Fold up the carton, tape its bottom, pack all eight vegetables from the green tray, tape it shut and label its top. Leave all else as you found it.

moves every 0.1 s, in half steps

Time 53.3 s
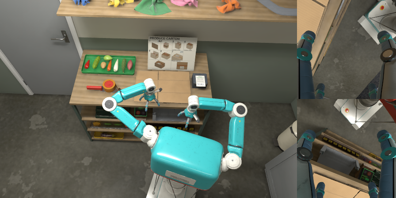C557 R570861442499600499405500532126t500427623i572500623m500572623r428500623e640818433 L500862475500600500595500468126t500573623i573500623m500427623r427500623e435821446

R500498498 L500498498
R500498500
R498498504502498502500
R493498509506496505500
R490500515509494507500e506494497
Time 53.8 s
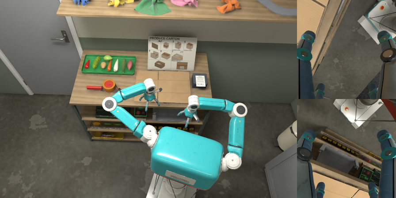C557 R570861443498600501405497530126t500427623i572500623m500572623r428500623e640818434 L500862475500600500595500468126t500573623i573500623m500427623r427500623e435821446

R487500523515490510500e509490495
R484498530519486514500e511492495
R480496536522484517500e513494495
R479492544528480517500e513492493
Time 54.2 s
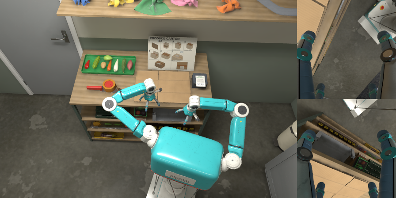C557 R566861450487598513403485520126t500427623i572500623m500572623r428500623e643816433 L500862475500600500595500468126t500573623i573500623m500427623r427500623e435821446

R476488550532474518500e517490492
R476482554536470516500e515488492
R475476558542466517500e519486490
R473468557549462516500e523488489
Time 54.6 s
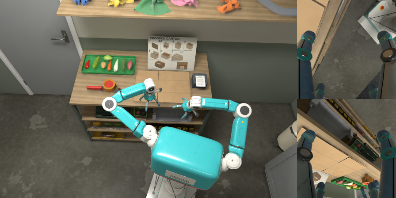C557 R561858461473591531404472497126t500427623i572500623m500572623r428500623e646814431 L500862475500600500595500468126t500573623i573500623m500427623r427500623e435821446

R474460555555456512500e524486487
R474452549559452509500e522486486
R475444541564448505500e526486485
R477442530570444502500e528486483
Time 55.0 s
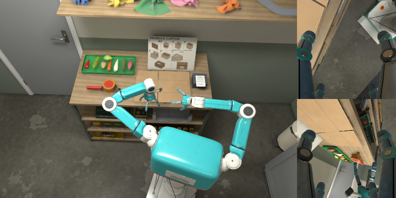C557 R554848474448566554417478448126t500427623i572500623m500572623r428500623e651811428 L500862475500600500595500468126t500573623i573500623m500427623r427500623e435821446

R478440516575442498500e528484481
R482438502577440495500e529484479
R483440486578438491500e531486479
R487442472580438489500e531488479
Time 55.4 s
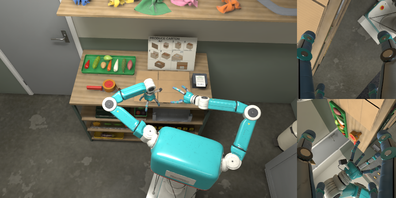C557 R550835476425537555450521416126t500427623i572500623m500572623r428500623e657807423 L500862475500600500595500468126t500573623i573500623m500427623r427500623e435821446

R494442461580440491500e531488477
R502446450575440492500e531490475
R510450445569442492500e529490475
R519458442566444489500
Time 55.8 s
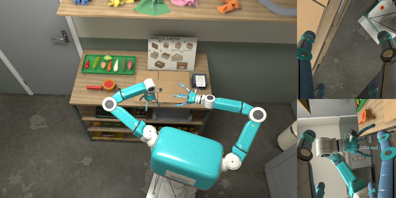C557 R550823465407517532489570429126t500427623i572500623m500572623r428500623e663804418 L500862475500600500595500468126t500573623i573500623m500427623r427500623e435821446

R531474439558446484500e529492475
R543496442553448476500e527492475
R556518450548450467500e525492475
R567534459543454459500e525492475
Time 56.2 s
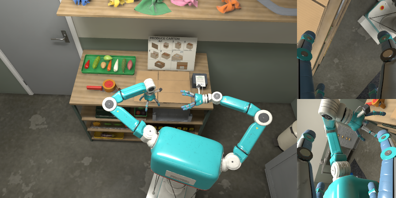C557 R558822453404527502524591465126t500427623i572500623m500572623r428500623e669802412 L500862475500600500595500468126t500573623i573500623m500427623r427500623e435821446

R580546469539460454500e523494474
R591552480534466449500e523494472
R602554491528472445500e521494474
R609552500525478442500e519494474
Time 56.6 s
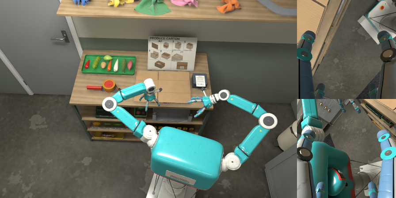C557 R578834448421561490561579499126t500427623i572500623m500572623r428500623e674801406 L500862475500600500595500468126t500573623i573500623m500427623r427500623e435821446

R614546507521484442500e517494476
R617538511516490443500e517496478
R615528513514494447500e514496479
R613520513512498449500e512496479
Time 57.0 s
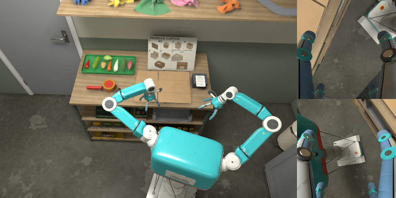C557 R605844450453588493587547514126t500427623i572500623m500572623r428500623e678800401 L500862475500600500595500468126t500573623i573500623m500427623r427500623e435821446

R606510510507500453500e510496483
R596504507505504458500e510498485
R586500506504504462500e508498487
R574496504504504468500e505498489
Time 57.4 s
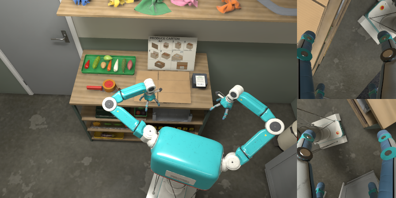C557 R627847452483599498597517514126t500427623i572500623m500572623r428500623e681800397 L500862475500600500595500468126t500573623i573500623m500427623r427500623e435821446

R560492503503506474500e505498491
R546492499502506480500e505498493
R532494498502504486500e503500494
R518496498501502490500
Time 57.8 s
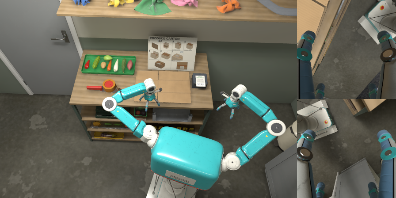C557 R638846452498600500599502511126t500427623i572500623m500572623r428500623e682799395 L500862475500600500595500468126t500573623i573500623m500427623r427500623e435821446

R506496499500500496500
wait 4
R498496498
hold
R498496498
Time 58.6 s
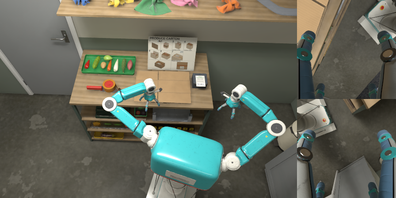C557 R639845452500600500599500511126t500427623i572500623m500572623r428500623e682799395 L500862475500600500595500468126t500573623i573500623m500427623r427500623e435821446

hold
hold
R498494498e505508507 L498492498
R498480498e514518520 L498480498e499496506
R500464498e517518526 L500464498e499492512
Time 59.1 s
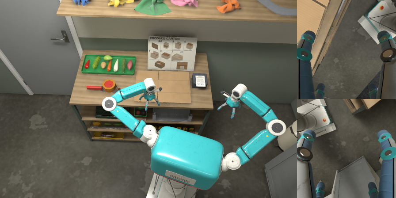C557 R639842452500600500599500511126t500427623i572500623m500572623r428500623e683801397 L500859475500600500595500468126t500573623i573500623m500427623r427500623e435821446

R500454498e513512528 L500454498e500486514
R500450498e509508527 L498448498e502486514
R500454498e505504527 L498454500e502488516
R500466500e503502523 L500466500e502488514
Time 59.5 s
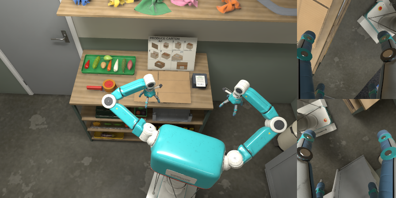C557 R639832452500600500599500511126t500427623i572500623m500572623r428500623e685803403 L500849475500600500595500468126t500573623i573500623m500427623r427500623e436818449

Re502514520 Le503502512
R500496498
hold
hold
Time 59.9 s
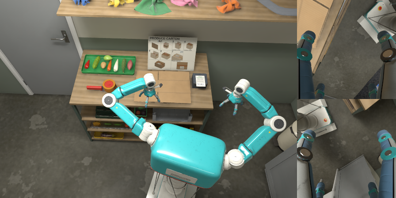C557 R639832452500600500599500511126t500427623i572500623m500572623r428500623e685804405 L500849475500600500595500468126t500573623i573500623m500427623r427500623e436818451

hold
hold
B499500504
B497500511
